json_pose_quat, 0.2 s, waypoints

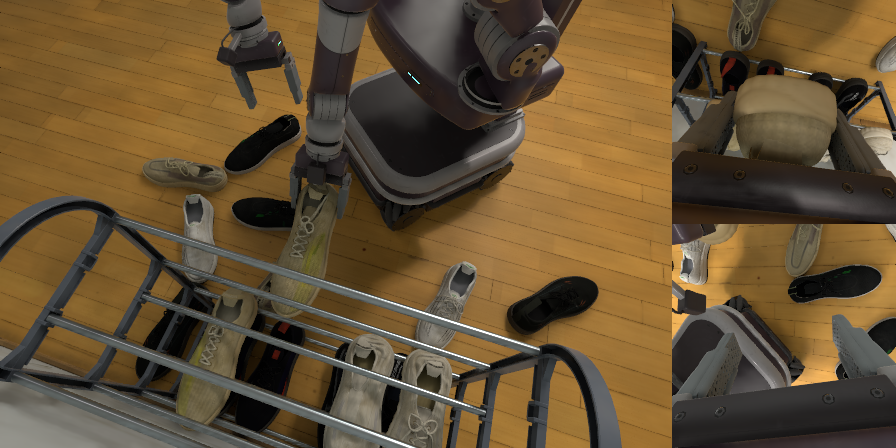R 421 -35 455, -6 35 -93, 81 -53 -25, 94. L 430 184 356, 29 34 -89, -74 67 2, 88. Camera 574 552 1063, -20 -40 -90, -89 45 0
{"right": {"position": [0.421, -0.035, 0.455], "rotation": [0.174, -0.873, -0.452, -0.056], "gripper": 0.094}, "left": {"position": [0.430, 0.184, 0.356], "rotation": [0.207, -0.392, 0.891, 0.100], "gripper": 0.088}}

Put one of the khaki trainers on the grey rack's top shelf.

{"right": {"rotation": [0.174, -0.873, -0.452, -0.057]}, "left": {"position": [0.398, 0.159, 0.393], "rotation": [0.208, -0.387, 0.892, 0.104], "gripper": 0.078}}
